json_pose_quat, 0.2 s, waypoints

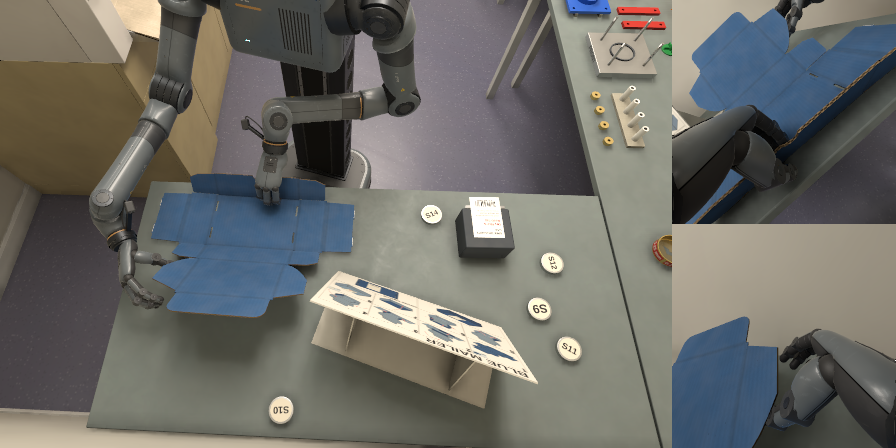R 678 -113 89, 6 89 -45, 96 7 26, 70, tips 16 4 124, 27 90 125, 6 90 124, -16 90 121. L 343 8 19, 3 -1 -100, -99 -10 -3, 20, tips 17 -30 124, 25 -66 126, 6 -66 125, -14 -63 121. Base. Camera 813 360 1020, -39 -13 -91, -30 95 -1
{"right": {"position": [0.678, -0.113, 0.089], "rotation": [0.298, -0.530, -0.667, -0.430], "gripper": 0.070, "thumb": [0.016, 0.004, 0.124], "index": [0.027, 0.090, 0.125], "middle": [0.006, 0.090, 0.124], "ring": [-0.016, 0.090, 0.121]}, "left": {"position": [0.343, 0.008, 0.019], "rotation": [0.005, -0.742, 0.671, -0.017], "gripper": 0.020, "thumb": [0.017, -0.030, 0.124], "index": [0.025, -0.066, 0.126], "middle": [0.006, -0.066, 0.125], "ring": [-0.014, -0.063, 0.121]}, "base": [0.000, 0.000, 0.000]}

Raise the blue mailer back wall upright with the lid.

{"right": {"position": [0.653, -0.110, 0.115], "rotation": [0.330, -0.502, -0.692, -0.400], "thumb": [0.018, 0.004, 0.124]}, "left": {"position": [0.344, 0.009, 0.003], "rotation": [-0.002, -0.742, 0.671, -0.003], "gripper": 0.033, "index": [0.027, -0.083, 0.128], "middle": [0.006, -0.074, 0.129], "ring": [-0.014, -0.064, 0.121]}}
